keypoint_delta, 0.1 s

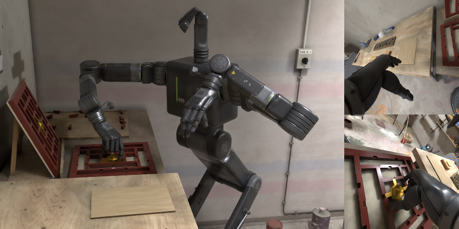R -225 607 1389, 0 100 -1, 82 0 -57, 40, tips 15 9 124, 15 84 125, 6 44 69, -10 41 62, -22 40 56. L 82 417 1180, 0 100 0, 70 0 72, 96, tips 15 12 123, 21 -106 124, 4 -106 125, -13 -107 122, -28 -104 102. Base. Camera 1497, 1 30 95, 100 -2 0

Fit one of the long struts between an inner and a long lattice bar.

R500495500496499503504499497t500500500i500500500m500500504r500500502l500501501 L500500500 B500500500
